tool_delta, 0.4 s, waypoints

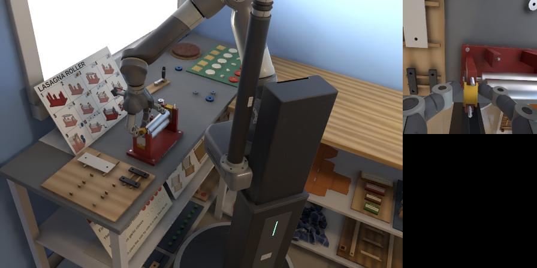R -163 865 1114, 3 100 4, 43 -5 90, 25, tips 0 -26 176, 30 123 158, 0 22 177, -30 122 159. Base. Camera 1870, 5 62 79, 100 -8 0

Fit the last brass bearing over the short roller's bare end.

R502502495501501501509t500499500i500501500m500509502r500502498 B500500500
